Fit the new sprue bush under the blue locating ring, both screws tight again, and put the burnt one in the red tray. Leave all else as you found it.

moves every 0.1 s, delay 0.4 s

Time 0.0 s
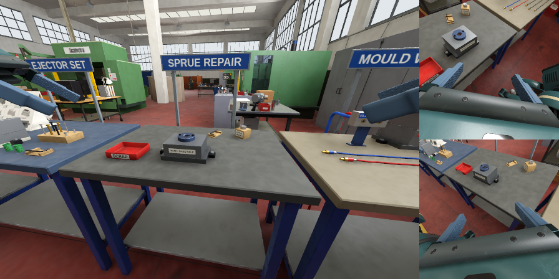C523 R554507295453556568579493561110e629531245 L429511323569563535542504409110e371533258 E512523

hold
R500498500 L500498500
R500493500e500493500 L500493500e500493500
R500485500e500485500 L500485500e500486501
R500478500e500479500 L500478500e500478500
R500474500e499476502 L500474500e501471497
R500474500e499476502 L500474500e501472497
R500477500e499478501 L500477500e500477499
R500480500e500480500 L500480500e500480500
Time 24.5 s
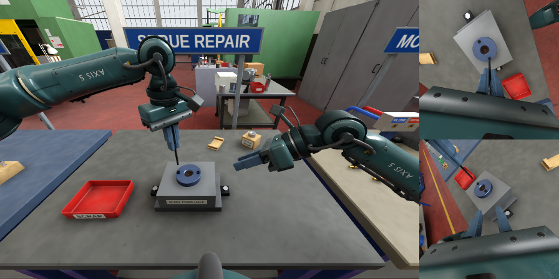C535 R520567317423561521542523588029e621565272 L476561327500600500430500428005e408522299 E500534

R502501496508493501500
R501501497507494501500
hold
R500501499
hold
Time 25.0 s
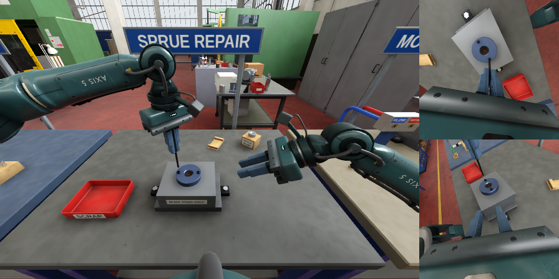C535 R520568315419555519527505596029e623566267 L476563327500600500430500428005e408523299 E500534

hold
L500501500
L498508501500497499500
L496514502499493498500
L496514501499492499500
L499510500499493500500
L500507500500495500500
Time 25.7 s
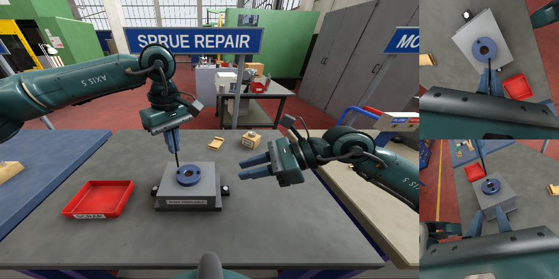C535 R521568314418554519523501597029e624567265 L476563327500600500430500428005e407523299 E500534

L500506500500497500500
L500504500500492500500
L500504500500486500500
L499504499500482500500
L499501499500479500500
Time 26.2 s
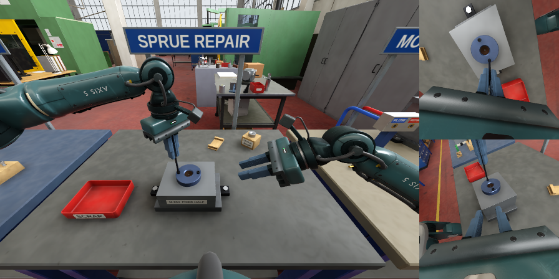C535 R521568314418554519523501597029e624567265 L475569327502600499439500421005e405526299 E500534

L499501499500473500500
L499501498500467500500
L500501498500458500500e497491496
L500501497500450500500
L501501497500446500500
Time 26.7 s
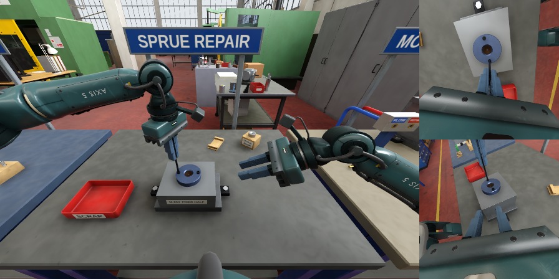C535 R521568314418554519523501597029e624567265 L475569327502600499465500406005e405525299 E500534

L501501497501446500500
L502501497500446500500
L502501498500446500500
L503501498500445499500e504489498
L503501498500445499500
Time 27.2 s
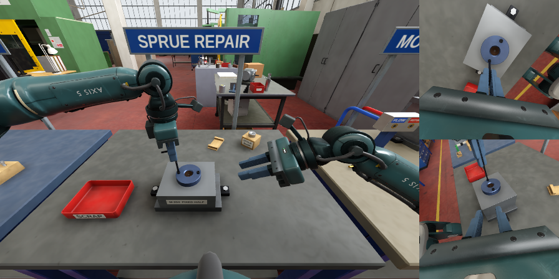C535 R521568314418554519523501597029e624567265 L475569325502600501536500407005e404522297 E500534

L503501499500445500500
L504501500500446500500
L504501501500446500500
L503501501500445499500e507488499
L503501502500445499500
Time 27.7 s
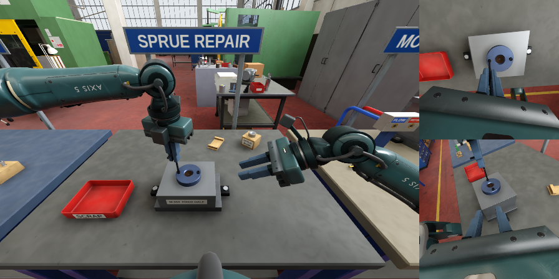C535 R521568314418554519523501597029e624567265 L476569324500600503599500488005e406516296 E500534

L503501502500445499500
L502501502500446499500
L502501503500449499500
L502501502499467500500
L501501501499487500500
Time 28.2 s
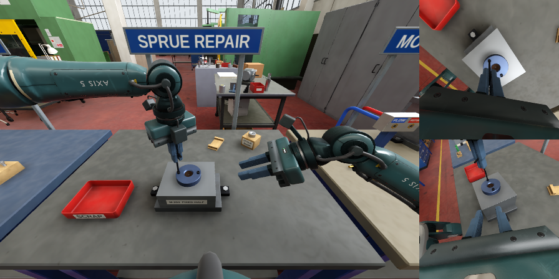C535 R521568314418554519523501597029e624567265 L477569325498600502572500569005e409512296 E500534

L501501500500498499500
hold
hold
L501497500500504500500
L500493499500510500500
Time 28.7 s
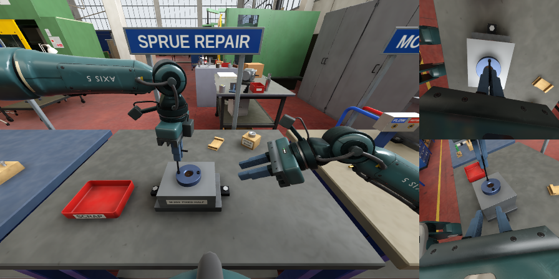C535 R521569314418554519523501597029e624567265 L478569326497600500512501599005e411509296 E500534

L500492498499528499500
L499495498499546499500e495505500
L498498498500555500500
L498498498500557501500
L497498498500558501500
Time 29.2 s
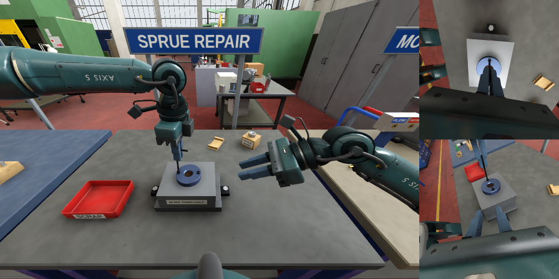C535 R521569314418554519523501597029e624567265 L478568326497600500518500598005e411509295 E500534

L497498499500557500500
L497499500500557500500
L497499500500558500500
L497498500500557500500e495508500
L497498501500557501500
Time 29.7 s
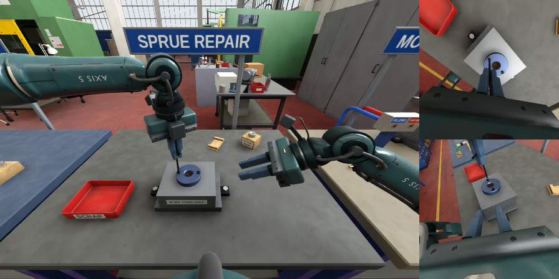C535 R521568314418554519523501597029e624567265 L477566324498600502590501544005e408513296 E500534

L497499502500558501500
L497500502499558500500
L498500503499558500500
L499500503500557500500e500507502
L500500503500557501500
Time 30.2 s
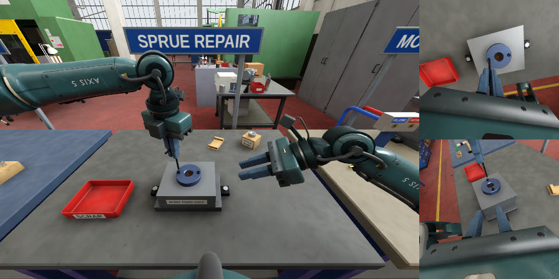C535 R521568314418554519523501597029e624567265 L476565325501600502578501438005e405519297 E500534

L500500503500558501500
L500500503500558500500
L501500503500558500500
L502500502500557500500e505505504
L503500502500557501500
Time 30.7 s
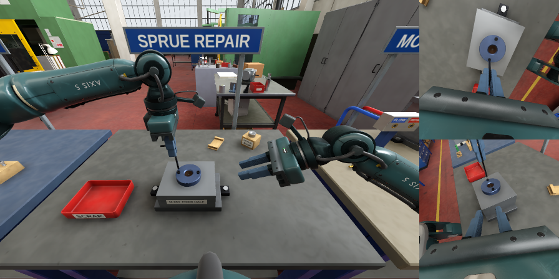C535 R521568314418554519523501597029e624567265 L475565326502600500487500401005e406524298 E500534

L503500501500558500500e505496502
L503500501499558500500e504494501
L503499500500558500500
L503501500500557501500e505498502
L503501499500558501500e503494500
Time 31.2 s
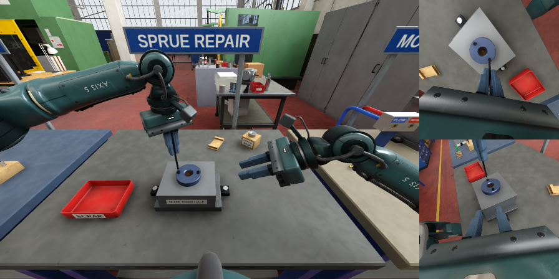C535 R521568314418554519523501597029e624567265 L476565327501600498408500461005e408526300 E500534

L502500498500554501500
L501499499500536500500
L501500500500515500500
L500500500500504500500
hold
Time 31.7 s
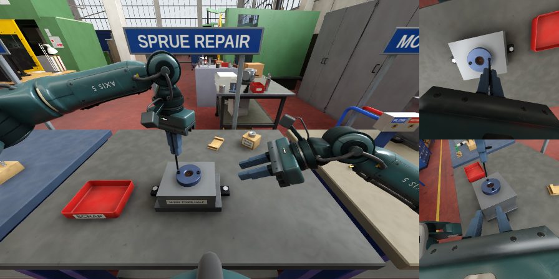C535 R521569314418554519523501597029e624567265 L477565327499600498420500559005e410525301 E500534

hold
hold
L501504500500498500500
L501509500500497499500
L500510501
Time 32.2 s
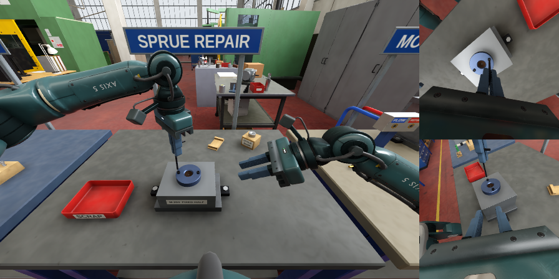C535 R521568314418554519523501597029e624567265 L477565327498600499435500576005e410525301 E500534

L500508501500497500500
L499505501500486500500
L499503501500472500500
L498503501500459499500e496496497
L497501501500450500500
L497501501500445500500
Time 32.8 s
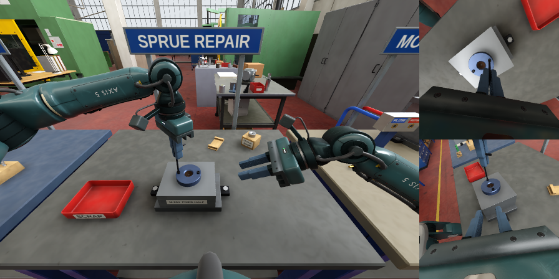C535 R521568314418554519523501597029e624567265 L478569327499600498432500574005e409527301 E500534

L497501500500444500500e497492496
L497501499500444500500
L497501499500444500500
L497501498500443500500
L497501498500444500500e496491495
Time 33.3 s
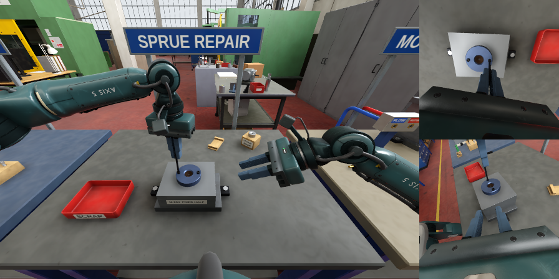C535 R521569314418554519523501597029e624567265 L476569328500600498400500499005e407524300 E500534

L498501497500444500500
L499500497500444500500
L500500496501444500500
L500500496501444500500e498490495
L501500497500444500500e500488495
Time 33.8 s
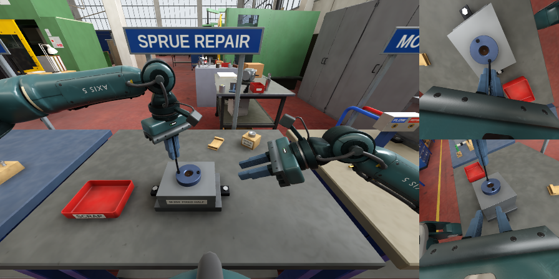C535 R521568314418554519523501597029e624567265 L475569327502600499448500415005e405520297 E500534

L502500497499444499500
L502500497500444500500
L503501497500444500500
L503501498500444500500e505487497
L504500499500444500500
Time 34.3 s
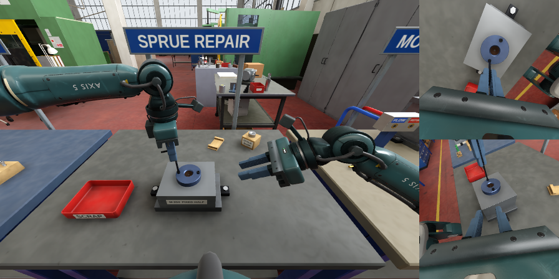C535 R521568314418554519523501597029e624567265 L475569325501600501544500410005e405515295 E500534

L504500499500444500500
L504500500500444499500
L504500501500444499500
L504501501500444499500e509486497
L503501502500445500500
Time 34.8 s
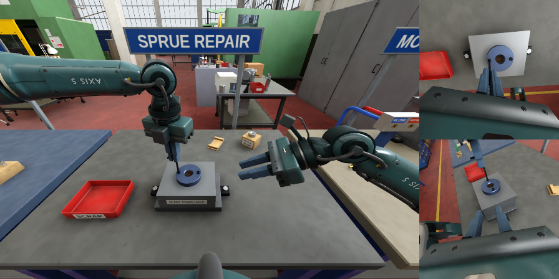C535 R521568314418554519523501597029e624567265 L476569324499600502599501490005e408509294 E500534

L503501502500445500500
L502501503500444499500
L501501503500448499500
L501501502500466499500
hold
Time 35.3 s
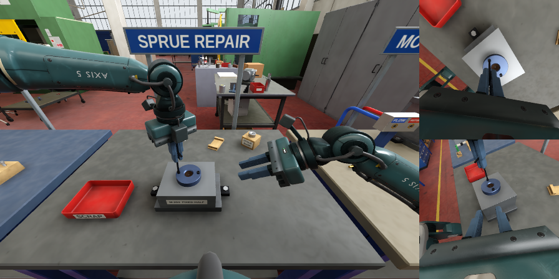C535 R521569314418554519523501597029e624567265 L478569325498600501562501578005e412503292 E500534

L501501500500498500500
hold
hold
L500496500500504499500
L500493499500510499500
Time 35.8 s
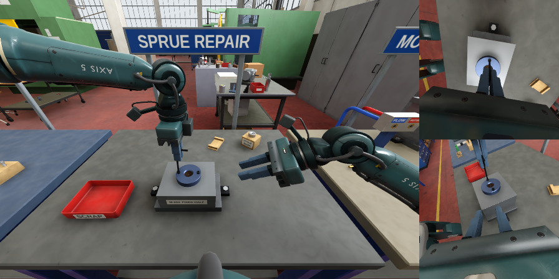C535 R521569314418554519523501597029e624567265 L478569326498600500506500600005e414500291 E500534

L500493498500528500500
L499496498500546500500
L499498498500555500500e493510503
L498498498500557500500
L498498498500557501500
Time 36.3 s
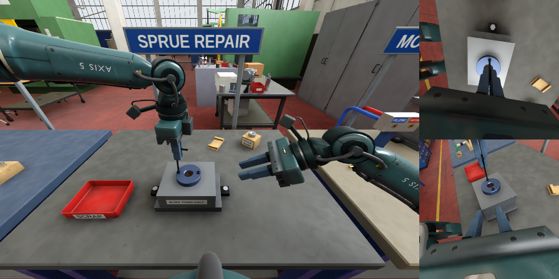C535 R521569314418554519523501597029e624567265 L478568326499600500512500599005e414500291 E500534

L496498498500557501500
L496498499500557500500
L497498500500558500500e493510502
L497498501500558500500
L497498501500557500500
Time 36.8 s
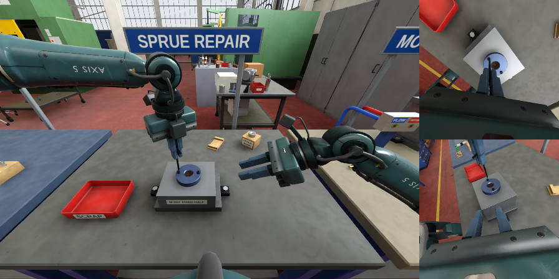C535 R521568314418554519523501597029e624567265 L478566325499600501587500549005e410505293 E500534

L496499501499557501500
L497500502500557501500
L498500503500557500500e499509503
L499500503500557500500
L499500503500558500500
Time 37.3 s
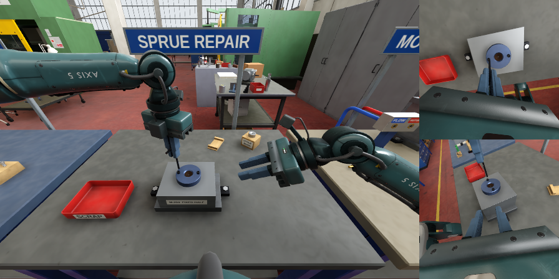C535 R521569314418554519523501597029e624567265 L476565325501600502587500450005e406512294 E500534

L500500503500558500500
L500500503500558501500
L501500503500558501500e504507505
L502500503499558500500
L503500502499557500500
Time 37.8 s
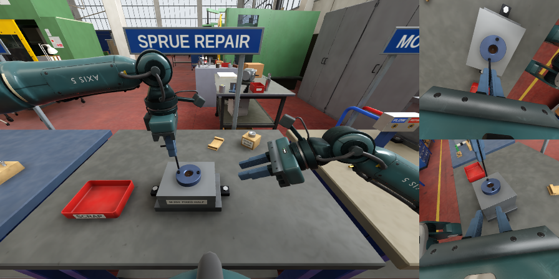C535 R521568314418554519523501597029e624567265 L475565326502600500502500400005e405517296 E500534

L503501502500557500500
L503500501500558500500e505505504
L503500500500558500500
L503500500500558500500
L503500499500558501500
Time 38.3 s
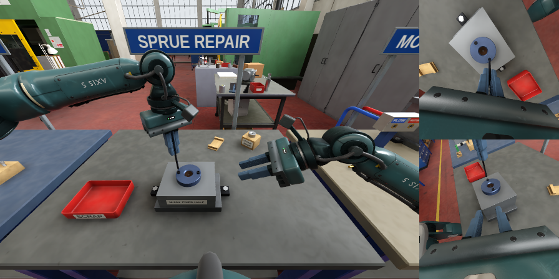C535 R521569314418554519523501597029e624567265 L476565327501600498415500447005e407522299 E500534

L503500499500554501500
L502500499500535500500
L501500499500516500500
hold
L500500500
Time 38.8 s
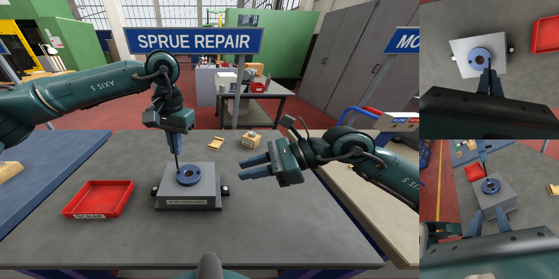C535 R521568314418554519523501597029e624567265 L477565328499600498411500546005e409526301 E500534

hold
hold
L500505500501496499500e497498498
L500509500501493498500
L499510500
L499509501500496499500
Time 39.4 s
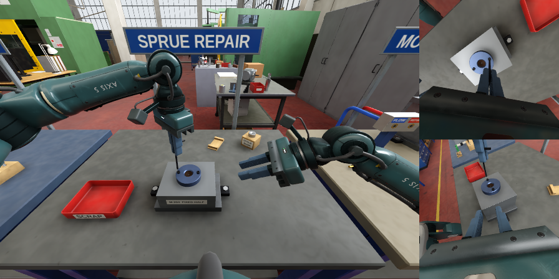C535 R521568314418554519523501597029e624567265 L478565327498600499431500572005e410527302 E500534

L499505501500486500500
L499503501500473500500
L498502501500460500500
L497501501500451500500
L497501500500447500500
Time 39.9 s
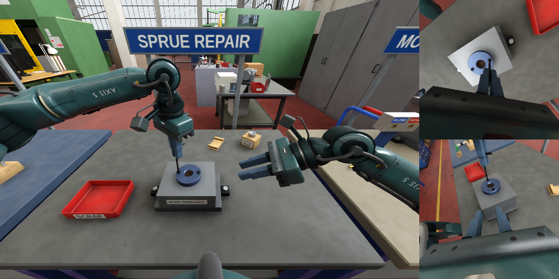C535 R521568314418554519523501597029e624567265 L477568327500600499426501567005e408528301 E500534

L497501500500446500500e496492496
L497501499500446500500
L497501499500446500500
L497501498500446500500
L498501498500446500500
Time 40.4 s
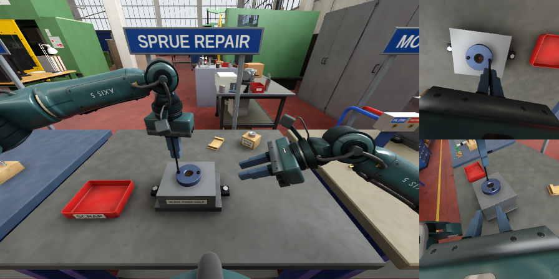C535 R521568314418554519523501597029e624567265 L476569328500600500400500492005e407526300 E500534

L499500497500446500500e497492496
L499500497500446500500
L500500497500446499500
L500500497500446499500e499490496
L501500497500446500500
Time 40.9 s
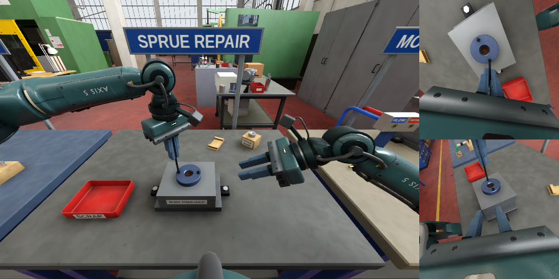C535 R521568314418554519523501597029e624567265 L475569327500600500451500413005e406522298 E500534

L502500497500446500500
L502500497500446500500
L503500498500446499500
L503500498500446499500e503489497
L504500499500447500500
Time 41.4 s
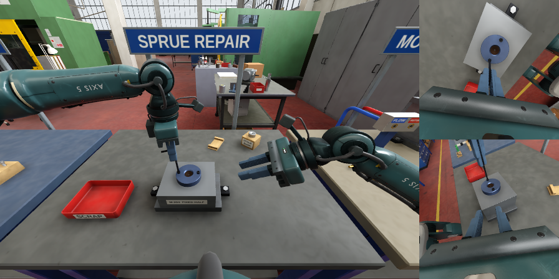C535 R521568314418554519523501597029e624567265 L475569325500600500544500410005e405518296 E500534

L504500500500447500500
L504500500500446500500
L503500501500446499500e505488496
L503500501500446499500
L503500502500446500500
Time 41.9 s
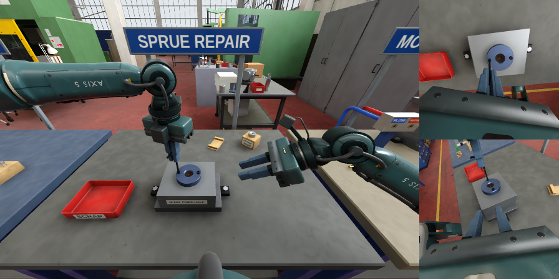C535 R521569314418554519523501597029e624567265 L476569324500600500599500485005e407513295 E500534

L503500502500447500500
L502500503500447500500
L501500503500450499500
L501500502500467499500
hold
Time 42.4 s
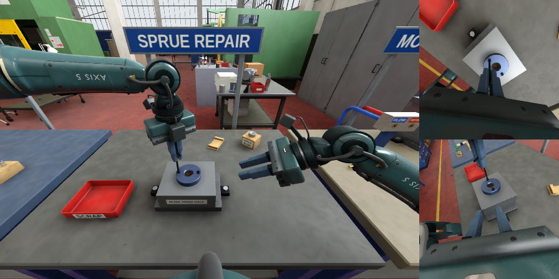C535 R521568314418554519523501597029e624567265 L478568325500600500568501573005e410507294 E500534

L501501500500498500500
hold
hold
L500496500500504500500
L500493499500510500500
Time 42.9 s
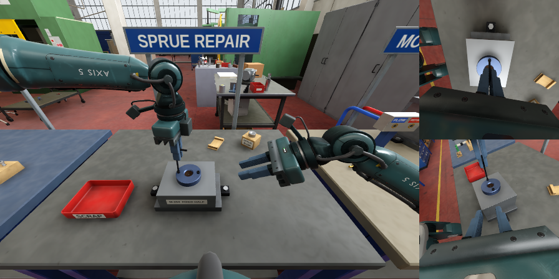C535 R521568314418554519523501597029e624567265 L478568326500600500517500599005e411504293 E500534

L499493498500528499500
L498496497500546500500e495506501
L498498498500555500500e495507502
L498498498500557501500
L497499498500557500500
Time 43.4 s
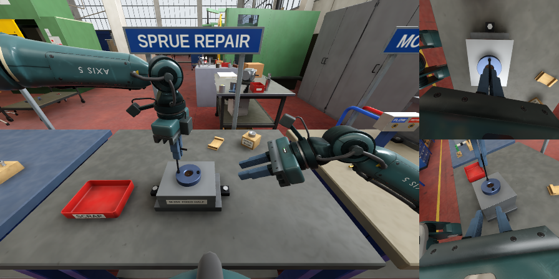C535 R521568314418554519523501597029e624567265 L478567326500600500527500596005e411505293 E500534

L497499499500557500500
L497498499500557500500
L497498500500557500500
L496498501500558500500
L496498502500557500500e497508502
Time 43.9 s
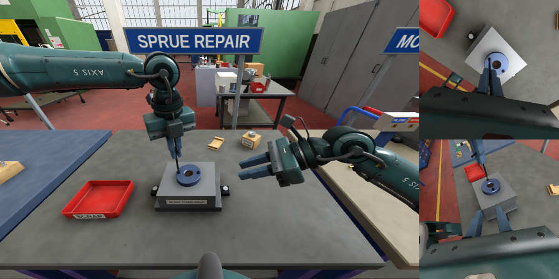C535 R521568314418554519523501597029e624567265 L477566324500600500595500530005e408510294 E500534

L497499502500558500500e498507502
L498499502500558500500
L499500503500557500500
L499500503500557500500
L500500503501558501500
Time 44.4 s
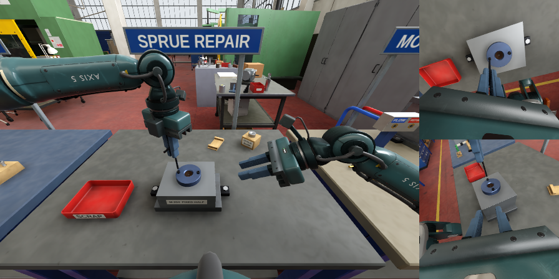C535 R521568314418554519523501597029e624567265 L475565325500600500575500434005e406516296 E500534

L500500503501558500500e502506503
L501500503500558500500
L501500503500557500500
L502500503500557501500
L503500502500557501500
